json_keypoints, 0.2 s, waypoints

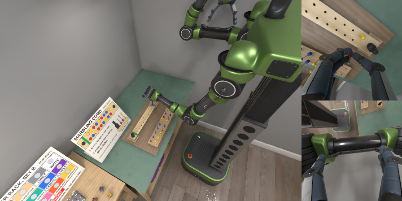R 260 -220 1526, 0 0 -100, 100 0 0, 126, tips 0 -75 146, 12 74 147, -12 74 147. L 585 125 910, -1 0 -100, 53 -85 -1, 2, tips 0 10 145, 12 -8 146, -12 -10 147. Base. Camera 77 759 1898, 42 -50 -76, -83 -55 -9
{"right": {"points": [260.3, -219.6, 1645.6, 187.0, -219.7, 1525.7, 333.1, -219.7, 1525.5], "thumb": [0.0, -74.8, 145.6], "index": [11.5, 73.6, 146.7], "middle": [-11.5, 73.6, 146.7]}, "left": {"points": [585.5, 124.8, 1029.6, 590.5, 115.9, 909.6, 579.0, 134.1, 909.7], "thumb": [0.0, 9.6, 145.1], "index": [11.5, -8.3, 146.3], "middle": [-11.5, -9.8, 147.0]}, "base": [0.0, 0.0, 0.000]}

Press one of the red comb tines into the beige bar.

{"right": {"points": [260.6, -219.8, 1645.5, 187.3, -219.9, 1525.6, 333.4, -219.9, 1525.3]}, "left": {"points": [603.9, 132.1, 996.7, 608.7, 123.7, 876.6, 598.7, 141.0, 876.7], "thumb": [0.0, 6.0, 143.6], "index": [11.5, -5.3, 145.3], "middle": [-11.5, -4.7, 144.9]}}
